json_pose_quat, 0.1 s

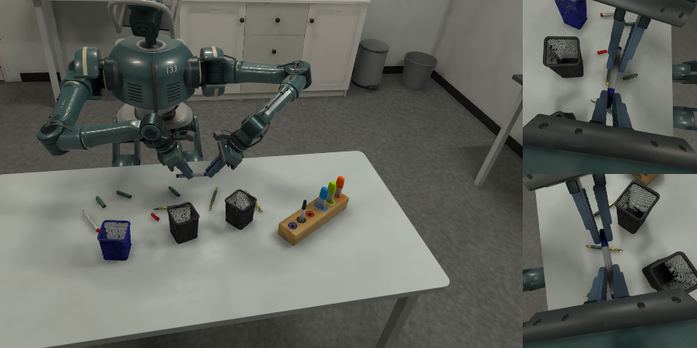R 428 86 144, 0 49 -87, 100 0 1, 11. L 429 155 144, 0 -62 -79, -100 0 1, 11. Base. Camera 1542 -18 1045, -75 23 -62, 23 97 9
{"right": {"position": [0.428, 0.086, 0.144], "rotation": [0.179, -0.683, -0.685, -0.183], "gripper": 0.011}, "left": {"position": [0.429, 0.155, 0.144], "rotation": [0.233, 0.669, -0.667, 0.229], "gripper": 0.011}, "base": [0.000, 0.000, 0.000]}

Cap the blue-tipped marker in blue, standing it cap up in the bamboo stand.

{"right": {"position": [0.429, 0.084, 0.144], "gripper": 0.025}, "left": {"position": [0.429, 0.156, 0.144], "rotation": [0.232, 0.671, -0.666, 0.229], "gripper": 0.007}}
